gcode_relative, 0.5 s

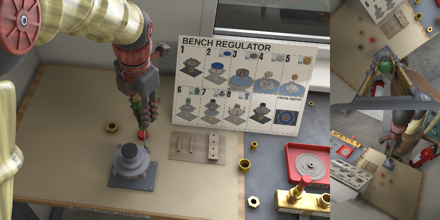R 477 -92 269, 4 -4 -100, -63 -77 0, 30. Camera -37 -179 950, 61 4 -79, 7 -100 1

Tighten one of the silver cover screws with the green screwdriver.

G91 G1 X-1.2 Y-1.1 Z0.5 A0.1 B0.0 C4.0 S21.3
